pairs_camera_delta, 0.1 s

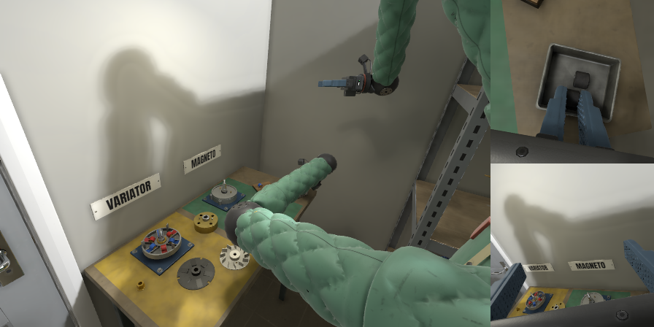R 291 -296 862, -99 -4 15, 16 -30 94, 110. L 262 130 1099, -31 61 72, 80 -24 55, 14. Base. Camera 624, 4 -90 -44

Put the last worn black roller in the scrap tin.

R: position x=+0 y=+0 z=+0 | L: position x=+1 y=+0 z=+0 grip=+16 | base forward=+0 left=+0 turn_left=+0.0
